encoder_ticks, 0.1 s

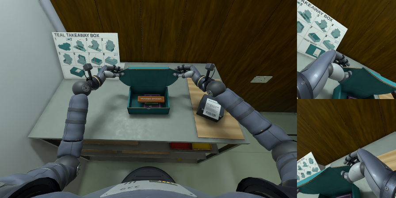R joints 28 45 -38 100 39 -22 91, 629 -152 990, 35 87 -34, 93 -37 0, 24, tips 15 27 124, 21 65 125, 4 65 125, -12 64 122, -27 65 109. L joints 15 14 -2 100 49 -47 46, 629 150 990, 35 -87 -34, -93 -37 0, 17, tips 15 -31 125, 21 -62 126, 4 -64 125, -12 -66 121, -27 -67 110. Torso joints 735. Base. Head 0 54. Camera 123 0 1437, 59 0 -81, 0 -100 0
2364,2559,1610,3189,2491,1803,3081,24,15,27,124,21,65,125,4,65,125,-12,64,122,-27,65,109,2221,2202,2031,3188,2603,1508,2570,17,15,-31,125,21,-62,126,4,-64,125,-12,-66,121,-27,-67,110,735,0,0,2048,2048,2663

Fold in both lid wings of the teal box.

2364,2559,1610,3189,2491,1803,3081,18,15,29,124,21,61,125,4,61,125,-12,59,122,-27,60,109,2221,2202,2031,3187,2603,1508,2570,7,15,-37,125,21,-56,126,4,-59,125,-12,-62,121,-27,-62,110,735,0,0,2048,2048,2663
